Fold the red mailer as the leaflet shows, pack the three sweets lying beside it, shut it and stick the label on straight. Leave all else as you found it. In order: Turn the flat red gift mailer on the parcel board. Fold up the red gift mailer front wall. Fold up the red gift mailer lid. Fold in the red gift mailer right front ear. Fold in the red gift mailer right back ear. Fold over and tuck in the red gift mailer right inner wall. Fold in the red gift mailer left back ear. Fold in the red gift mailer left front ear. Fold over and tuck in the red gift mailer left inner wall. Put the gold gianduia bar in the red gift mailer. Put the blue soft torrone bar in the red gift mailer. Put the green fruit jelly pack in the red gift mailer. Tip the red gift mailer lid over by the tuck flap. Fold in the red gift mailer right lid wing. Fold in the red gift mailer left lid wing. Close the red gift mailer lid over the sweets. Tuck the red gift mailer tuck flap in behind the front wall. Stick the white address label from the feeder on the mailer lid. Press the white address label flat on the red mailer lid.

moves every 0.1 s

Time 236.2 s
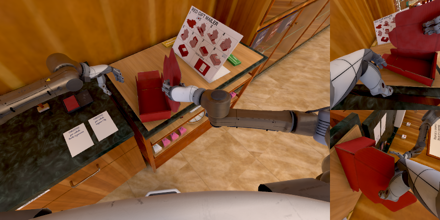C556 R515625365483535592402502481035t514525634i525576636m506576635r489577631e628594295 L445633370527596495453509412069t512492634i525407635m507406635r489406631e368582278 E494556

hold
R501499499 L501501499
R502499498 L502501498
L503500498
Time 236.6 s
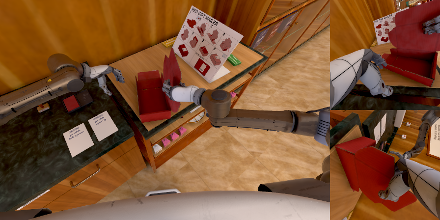C557 R515625365483535592402502481035t514525634i525576636m506576635r489577631e629594294 L446633370527596495453509412069t512492634i525407635m507406635r489406631e369583278 E494556

hold
hold
R501498496
R502490481500501501500
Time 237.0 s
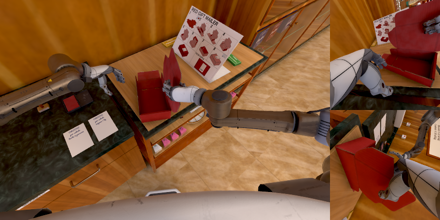C557 R516625363483535592402502481035t514525634i525576636m506576635r489577631e629594294 L446633370527596495453509412069t512492634i525407635m507406635r489406631e369583278 E494556

R503481465499503502500
R499479460496507505500
R492482463493512507500 L500499498
R486487469490516510500
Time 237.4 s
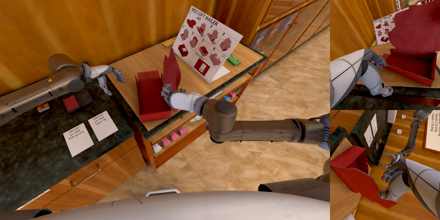C556 R515618350490539591401494491035t514525634i525576636m506576635r489577631e629596291 L446633370527596495453509412069t512492634i525407635m507406635r489406631e368583278 E494556

R482492474488519511500e465538503
R482498481487520512500e457542502
R483504487487520512500
R484510493488520512500
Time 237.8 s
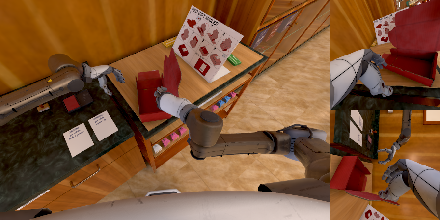C557 R508618340508558581406477526035t514525634i525576636m506576635r489577631e614613290 L446633370527596495453509412069t512492634i525407635m507406635r489406631e369583278 E494556

R485514499488520511500
R486517502487520511500
R487518504487520512500
R487518504488521512500e458523488
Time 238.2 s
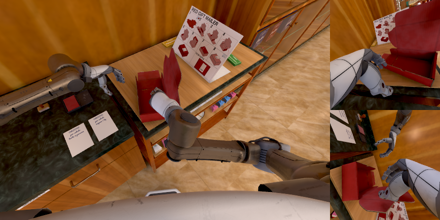C556 R503625341518573566420471553035t514525634i525576636m506576635r489577631e594627285 L446633370527596495453509412069t512492634i525407635m507406635r489406631e369583278 E494556

R487518504488520512500
R487518504488520512500
R489520506488520512500
R490524509488520512500
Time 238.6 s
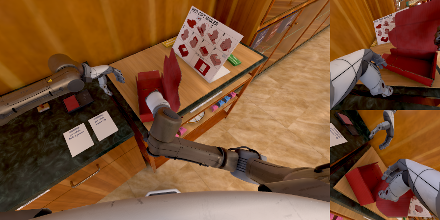C556 R497636343520588543449472582035t514525634i525576636m506576635r489577631e577635279 L446633370527596495453509412069t512492634i525407635m507406635r489406631e369583278 E494556

R492528512488520511500
R494532514489518511500e475506491
R496533514490515510500e487500501
R498531510493511507500e499497507
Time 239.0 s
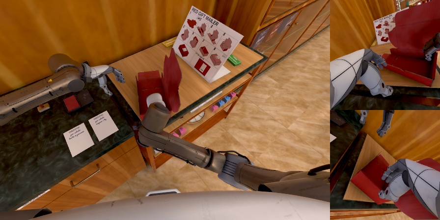C556 R494648347515596524473481594035t514525634i525576636m506576635r489577631e567638275 L446633370527596495453509412069t512492634i525407635m507406635r489406631e369583278 E494556

R500528506497506504500e502499503
R501527502e503501497
R501524499500501501500e503502495
R501514498
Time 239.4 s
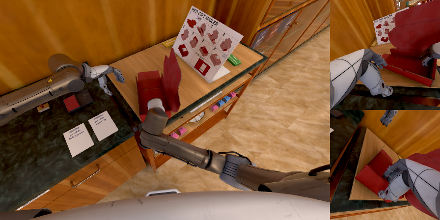C556 R494661349513597520480483596035t514525634i525576636m506576635r489577631e568638275 L446633370527596495453509412069t512492634i525407635m507406635r489406631e369583278 E494556

R501505499
hold
hold
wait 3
R502498499
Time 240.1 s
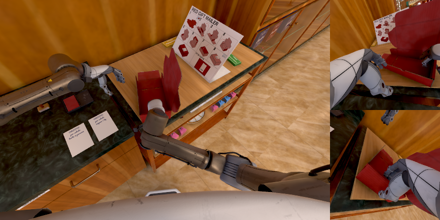C556 R494662349513597520480483596035t514525634i525576636m506576635r489577631e568638274 L446633370527596495453509412069t512492634i525407635m507406635r489406631e369583278 E494556

hold
hold
hold
Rt501505500i500496500m500497500r500497500
Rt501507500i500495500m500495500r500496500
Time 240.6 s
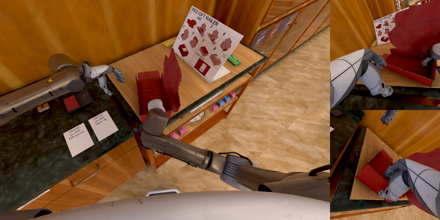C556 R494661349513597520480483596030t515528635i525574636m506575635r489575631e568638274 L446633370527596495453509412069t512492634i525407635m507406635r489406631e369583278 E494556

Ri500494500r500496500
Rt501505500i500494500m500495500r500496500
Rt501505500i500494500m500496500r500496500
Rt501505500i500494500m500495500r500496500
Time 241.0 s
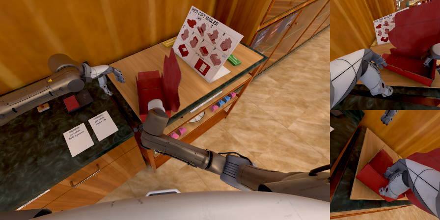C556 R494661349513597520480483596017t516535635i525566636m506569635r489570631e568638274 L446633370527596495453509412069t512492634i525407635m507406635r489406631e369583278 E494556

Rt501505500i500494500m500495500r500496500
Rt501505500i500494500m500495500r500496500
Rt501505500i500494500m500495500r500496500
Rt500500499i500498499m500495500r500496500
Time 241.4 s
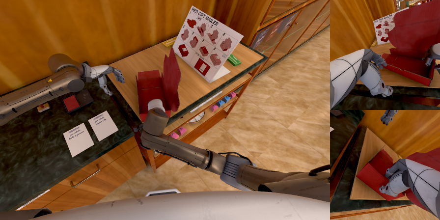C556 R494661349513597520480483596008t516538635i525561637m506562635r489565631e568638274 L446633370527596495453509412069t512492634i525407635m507406635r489406631e369583278 E494556

Rt500500499m500495500r500496500
Rt501512497i499492498m500499499r500494500
Rt504530489i497484495m500496497r500492500
Rt506543478i495476489m500491494
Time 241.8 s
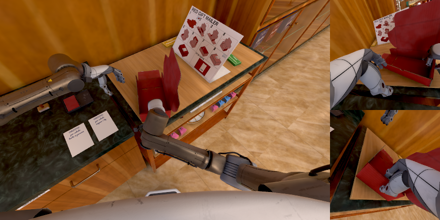C556 R494661349513597520480483596004t517540635i525560636m506561635r489561632e568638274 L446633370527596495453509412069t512492634i525407635m507406635r489406631e369583278 E494556

Rt506545474i495473486m500488493r500492496
Rt506544475i494473486m499488494r500490495
Rt506544475
Rt506544475r500492496
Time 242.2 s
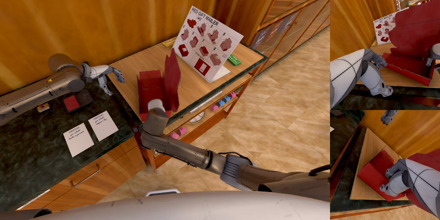C556 R494661349513597520480483596003t517541634i526560636m505560635r489560631e568638274 L446633370527596495453509412069t512492634i525407635m507406635r489406631e369583278 E494556

Rt506544475
Rt506544475
Rt506544475
Rt506544475
Rt506544475
Rt506544475m501489495
Rt506544475
Rt506544475
Rt506544475
Rt506544475
Rt506544475
Rt506544475
Rt506544475
Rt506544475
Rt506544475
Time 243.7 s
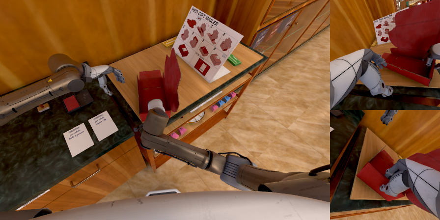C556 R494661349513597520480483596003t517541634i526560636m507560635r489560631e568638274 L446633370527596495453509412069t512492634i525407635m507406635r489406631e369583278 E494556

R507499501500496500500t506543475 L508500499503497501500
R517499505500489500500t506543475 L520501500507493503500
R525499509500484500500t506543476 L529502501510490505500
R527499511500482500500t506543476 L533501502511489506500
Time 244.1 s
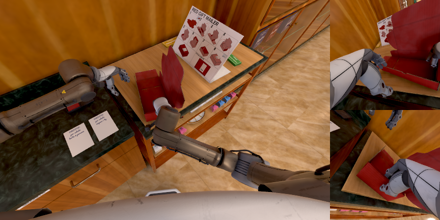C556 R501661352510597522464483592003t517541634i526560636m507560635r489560631e579636276 L454634371522597508462516409069t512492634i525407635m507406635r489406631e374592278 E494556

R526499512501482500500t506543476r500491496 L532502502512488505500
R525499512501482500500t506543476e545480514 L531503502512488505500
R524499512500482500500t506543476 L531503502512488505500
R523499514500482500500t506543476 L531503502511489505500
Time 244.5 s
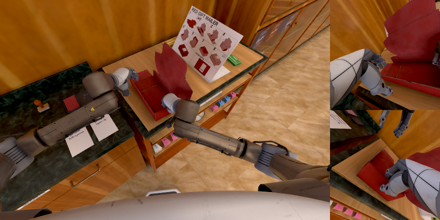C556 R510661358504597524441483579003t517541634i526560636m507560635r489560631e597628281 L466635374512595527477530407069t512492634i525407635m507406635r489406631e388610277 E494556

R523499515500482501500t506543476 L525502501509491504500
R523499516500482501500t506543476
R522500516500482500500t506543476 L503500499
R520500517500482500500t506543476
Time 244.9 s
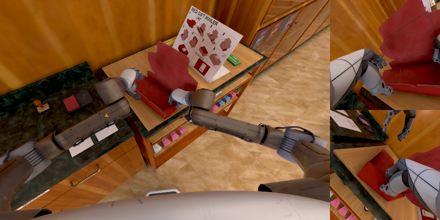C556 R519661365497597524422483560003t517541634i526560636m507560635r489560631e612615289 L470636374507594534481534408069t512492634i525407635m507406635r489406631e396617277 E494556

R516499515500486500500t506543476
Rt506543476
Rt506543476
Rt506543476
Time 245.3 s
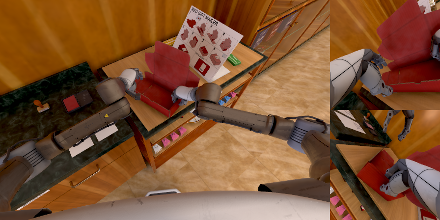C557 R522661367495597523417483553003t517541634i526560636m507560635r489560631e618607293 L470636374508594534481534408069t512492634i525407635m507406635r489406631e397617277 E494556

Rt506543476
Rt506543476
Rt506543476
R499500499t506543476 L498498499
R498500499t506543476
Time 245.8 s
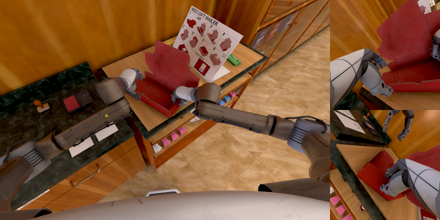C556 R522661367495597523417483553003t517541634i526560636m507560635r489560631e617607293 L470636374508594534481534408069t512492634i525407635m507406635r489406631e396617277 E494556

Rt506543476
Rt506543476
Rt506543476r500490495
Rt506543476
R500503499t506543476
R500507499t506543476
